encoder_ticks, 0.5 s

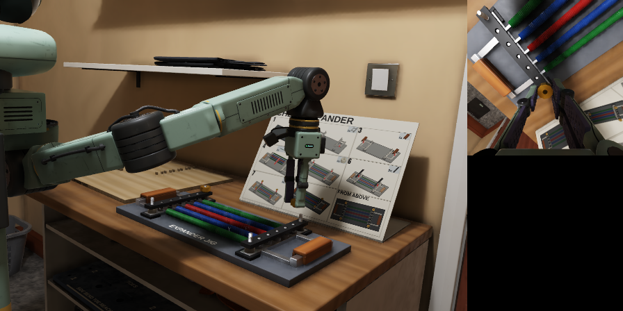R joints 86 106 -77 66 -80 108 -158, 602 -469 100, 0 0 -100, 62 79 0, 25. Torso joints 557. Base. Camera -174 -945 354, 75 64 -19, 66 -75 5
3024,3252,1168,2802,1138,3275,249,25,557,0,0,2048

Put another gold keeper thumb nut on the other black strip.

3010,3240,1162,2777,1121,3265,124,16,557,0,0,2048
